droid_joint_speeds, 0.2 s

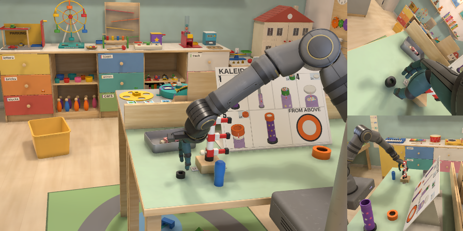R joints -33 34 35 103 -71 54 109, 355 371 48, 0 0 -100, 100 -2 0, 38, tips 13 14 104, 18 64 105, 3 65 105. Torso joints 442. Base. Camera -609 614 547, 92 -19 -34, -20 -98 3

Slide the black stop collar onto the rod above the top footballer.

[-0.14, 0.25, -0.08, -0.16, -0.14, 0.01, 0.12, 0.53, 0.000, 0.000, 0.000, 0.000, 0.000, 0.000, 0.000, 0.000, 0.000, 0.000, 0.000, 0.000, 0.00]
